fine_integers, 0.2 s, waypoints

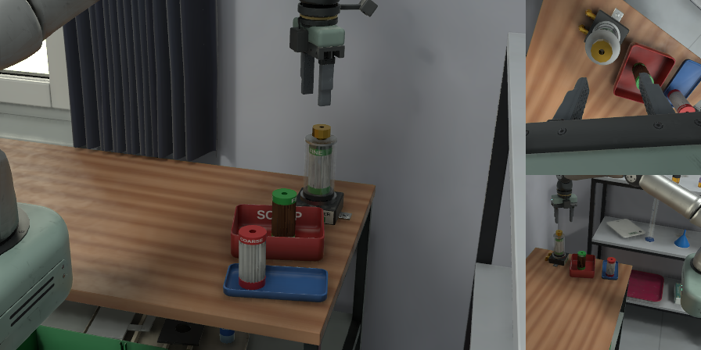R 715 -229 941, 1 0 -100, -80 -61 0, 60. Base. Camera -535 -497 1336, 88 25 -40, 28 -96 2
71533,-22929,94136,28145,-13933,108,6011,0,0,0

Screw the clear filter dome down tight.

69441,-22233,95452,28149,-13914,39,6011,-12,3,0
